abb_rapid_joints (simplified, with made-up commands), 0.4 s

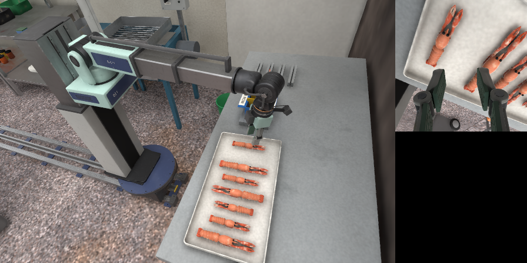R joints 9 91 166 187 -3 -101 -44, 811 -138 121, -18 -3 -98, 56 -83 -8, 39. Torso joints 700. Base. Camera 929 -712 799, -35 59 -73, 92 37 -15
MoveAbsJ [9.4,91.0,166.1,187.1,-3.2,-101.1,-44.0], v10, fine, tool0;
g_MoveTo 38.6;
Set_torso [700.4];
Set_base [0.0,0.0,0.0];

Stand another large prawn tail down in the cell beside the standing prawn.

MoveAbsJ [12.6,86.7,218.0,238.6,-7.3,-111.5,-20.9], v600, fine, tool0;
